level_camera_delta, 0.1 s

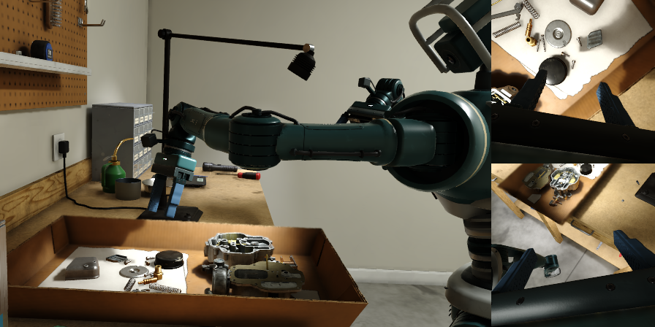R 290 97 1143, -57 66 -50, -71 -8 70, 110. L -169 255 912, -20 94 -26, -60 9 80, 72. Camera 368, 1 16 99, 100 -6 0

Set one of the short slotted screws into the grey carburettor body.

R500500500 L495522494500500500460
